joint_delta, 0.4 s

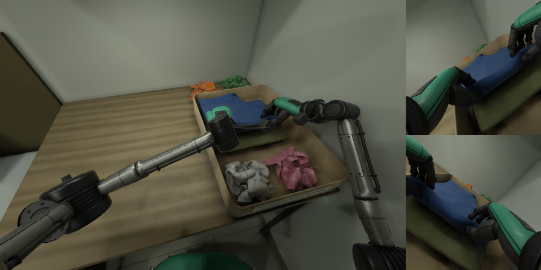R joints 22 25 3 104 50 -67 -16, 577 -242 865, 22 23 -95, 88 37 30, 3, tips 21 41 123, 30 59 126, 5 60 126, -13 56 122, -28 55 109. L joints 53 12 -65 102 -3 -84 72, 535 -80 867, 30 -13 -95, -95 -4 -30, 2, tips 20 -44 122, 23 -63 126, 4 -59 125, -13 -54 122, -27 -55 109. Torso joints 222. Base. Head 0 40. Camera 149 0 1270, 66 0 -75, 0 -100 0

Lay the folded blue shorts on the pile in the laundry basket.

R458507510522502497500497t499534482i489479491m500489495r500497499l500499500 L475499486511490489512498t500473485i497526490m501510495r500501500l500500500 B500500500 E499500
